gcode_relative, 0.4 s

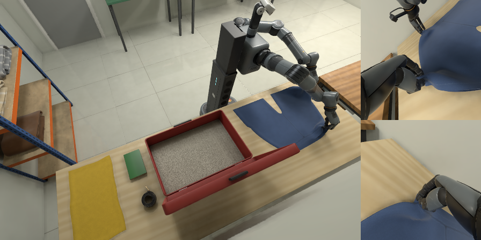R 311 -703 54, -1 1 -100, 4 -100 -1, 0, tips 16 53 118, 24 56 124, 6 59 124, -13 53 121. L 412 -375 72, 0 0 -100, -3 100 0, 0, tips 19 -46 120, 25 -63 125, 6 -60 124, -13 -54 121. Base. Camera -821 -945 1172, 16 51 -85, 93 -36 -4

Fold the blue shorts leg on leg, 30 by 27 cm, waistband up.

T1 G91 G1 X-10.5 Y-12.3 Z13.0
T2 G91 G1 X-14.2 Y0.1 Z29.1 A-0.1 B0.0 C0.5 S0.0
